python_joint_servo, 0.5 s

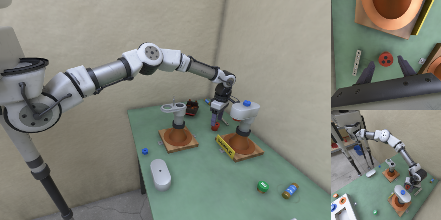R joints -20 105 138 47 -137 -70 54, 924 52 58, -1 0 -100, -91 -41 1, 64. Torso joints 687. Base. Camera 398 -452 519, 36 78 -51, 91 -41 2
arm.servo_j([-0.346, 1.832, 2.411, 0.823, -2.385, -1.216, 0.950])
arm.gripper.move(0.064)
torso.move(0.687)
base.move(0.000, 0.000, 0.000)

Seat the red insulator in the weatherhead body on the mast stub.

arm.servo_j([-0.365, 1.787, 2.345, 0.816, -2.303, -1.216, 0.928])
torso.move(0.686)
base.move(0.000, 0.000, 0.001)
